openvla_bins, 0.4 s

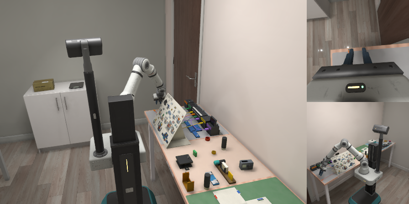R 46 6 2086, -10 57 82, 97 -11 19, 26. Base. Camera 900, -3 -92 -39

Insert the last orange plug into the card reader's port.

107 144 123 129 102 119 61 128 128 128
